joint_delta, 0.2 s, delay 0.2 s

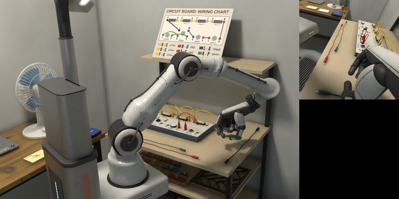R joints 19 40 77 -17 117 -150, 541 -106 826, -36 -10 -93, -8 99 -7, 8, tips 25 45 155, 25 88 157, 9 62 105, -14 57 94, -30 56 85. Torso joints 380. Camera -537 -967 1519, 56 75 -34, 79 -61 -5

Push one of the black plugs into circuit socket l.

R516586440390599352500t500500500i500500500m500500500r500500500l500500500
